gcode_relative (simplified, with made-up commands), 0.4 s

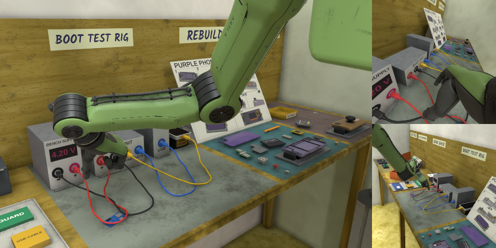R 339 -505 75, 21 -32 -92, -89 -46 -4, 46, tips 16 5 125, 15 88 125, 6 44 74, -10 40 66. Base. Camera 336 219 426, -27 -91 -32, -96 28 0

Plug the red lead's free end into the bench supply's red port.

G91 G1 X-34.9 Y28.0 Z-9.0 A0.4 B0.1 C3.5 S22.1
M100 (thumb) 0.2 12.7 0.2
M100 (index) 0.3 -15.3 0.3
